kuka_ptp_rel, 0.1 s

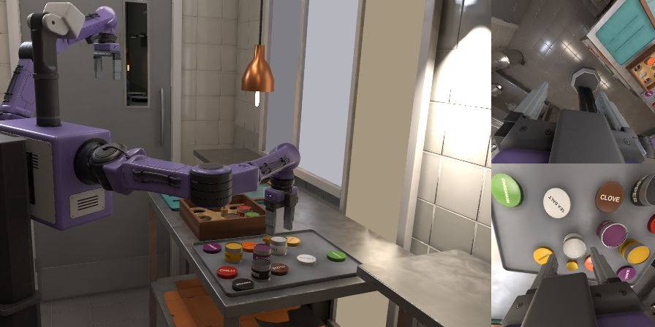R joints 116 90 65 97 54 111 -108, 436 -526 81, 0 0 -100, -98 20 0, 64. L joints 160 5 -4 51 51 -141 48, 499 309 472, 0 0 -100, 0 -100 0, 94. Torso joints 765. Base. Camera -670 -1158 561, 80 55 -22, 57 -82 4

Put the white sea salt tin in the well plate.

R: PTP_REL {A1 -0.09, A2 -0.06, A3 -0.13, A4 -0.07, A5 0.18, A6 -0.33, A7 0.16}
